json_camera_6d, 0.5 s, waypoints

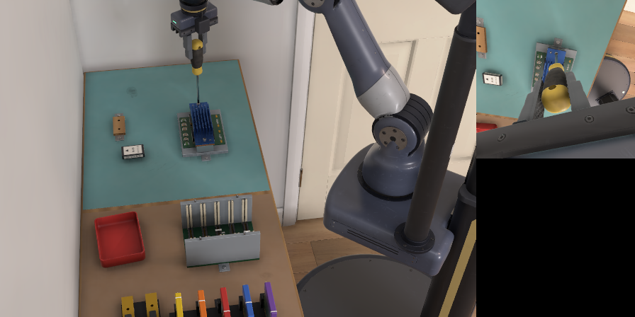R -109 -276 1781, -1 73 69, 80 -41 44, 31. Base. Camera 1245, 0 -72 -69
{"arm": {"position": [-0.109, -0.276, 1.781], "rotation": [-0.598, -0.554, 0.579, 0.801, -0.405, 0.440], "gripper": 0.031}, "base": [0.000, 0.000, 0.000]}

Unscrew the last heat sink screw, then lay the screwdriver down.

{"arm": {"position": [-0.108, -0.280, 1.779], "rotation": [-0.063, -0.688, 0.723, 0.998, -0.038, 0.051], "gripper": 0.000}, "base": [0.000, 0.000, 0.000]}
